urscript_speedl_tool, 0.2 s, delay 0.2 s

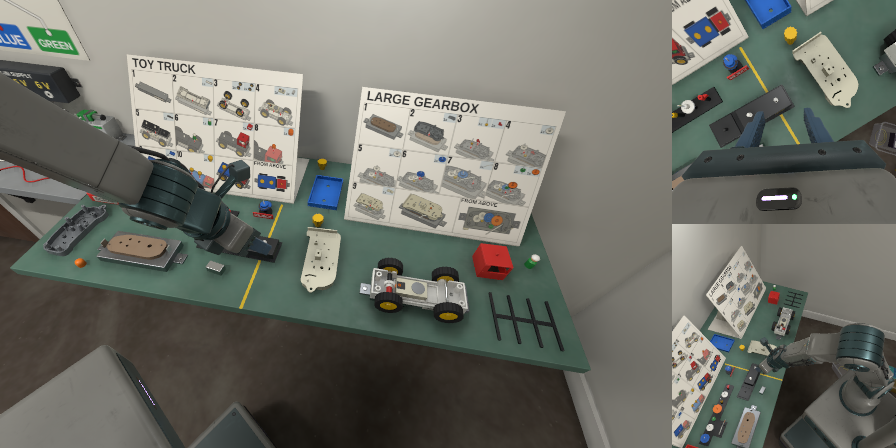R -139 458 358, 29 88 38, 81 -1 -59, 56. Camera 550, 3 75 66, 100 -5 0

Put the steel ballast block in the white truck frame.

speedl(in_tool([-0.110, -0.100, -0.017, 0.19, -0.10, -0.39]), a=5)
rq_move(125)
